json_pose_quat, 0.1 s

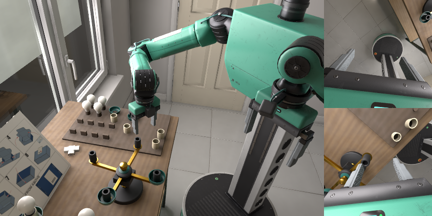R 488 -183 197, 0 1 -100, -99 -10 0, 72. L 411 253 443, 0 0 -100, 0 -100 0, 110. Base. Camera 850 454 840, -45 -66 -60, -84 54 4
{"right": {"position": [0.488, -0.183, 0.197], "rotation": [0.002, -0.743, 0.670, 0.003], "gripper": 0.072}, "left": {"position": [0.411, 0.253, 0.443], "rotation": [0.000, 1.000, 0.000, -0.001], "gripper": 0.110}, "base": [0.000, 0.000, 0.000]}

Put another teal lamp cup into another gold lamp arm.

{"right": {"position": [0.472, -0.235, 0.189], "rotation": [-0.001, -0.740, 0.673, -0.001]}}
